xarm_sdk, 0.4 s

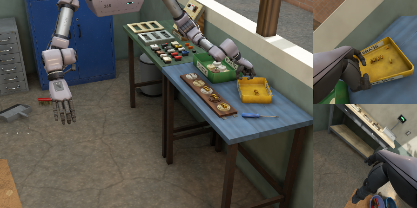R 592 -424 998, 0 0 -100, 100 0 0, 96, tips 15 -12 123, 26 105 124, 5 106 125, -16 106 122, -40 102 103. L 406 588 842, 1 0 -100, -25 -97 -1, 13, tips 15 -27 108, 23 -66 110, 5 -44 72, -11 -40 64, -27 -38 57. Base. Camera 1955 -669 1820, -78 36 -50, 42 91 0
right.set_servo_cartesian([591.9, -424.2, 997.8, -180.0, 0.0, 90.0])
right.set_gripper_position(850)
right.move_thumb(15.0, -12.1, 123.1)
right.move_index(25.9, 105.4, 124.4)
right.move_middle(5.0, 106.3, 125.3)
right.move_ring(-16.1, 106.2, 121.7)
right.move_little(-39.7, 102.0, 103.2)
left.set_servo_cartesian([405.7, 588.0, 842.1, -179.7, -0.2, -14.7])
left.set_gripper_position(113)
left.move_thumb(15.5, -27.4, 108.1)
left.move_index(22.6, -66.2, 109.8)
left.move_middle(5.0, -44.2, 71.8)
left.move_ring(-11.3, -40.0, 64.2)
left.move_little(-27.3, -38.4, 57.4)
base.move(0.0, 0.0, 0.0)

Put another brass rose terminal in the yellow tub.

right.set_servo_cartesian([591.9, -424.7, 998.0, -180.0, 0.1, 90.0])
left.set_servo_cartesian([354.6, 478.6, 841.0, -180.1, 0.2, -6.4])
left.set_gripper_position(108)
left.move_thumb(15.8, -27.8, 108.1)
left.move_index(22.7, -65.7, 110.0)
left.move_middle(5.0, -43.8, 73.3)
left.move_ring(-11.3, -39.7, 65.9)
left.move_little(-27.4, -37.8, 59.7)
base.move(0.0, 0.1, 0.0)
